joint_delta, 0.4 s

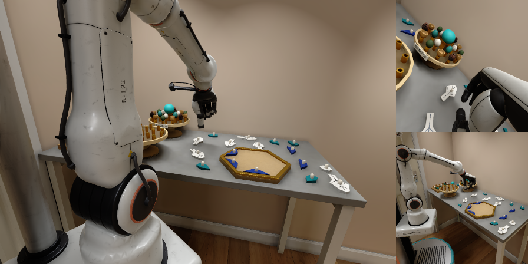R joints -22 -4 119 12 32 -47, 544 250 117, 11 -4 -99, 72 69 5, 8, tips 24 46 155, 25 88 157, 9 62 105, -14 57 93, -31 56 84. Torso joints 360. Base. Camera -46 -300 361, 68 66 -32, 70 -71 3

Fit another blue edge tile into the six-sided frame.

R351508443255527790499t500500500i500499500m500500500r500500500l500500500 B500500500
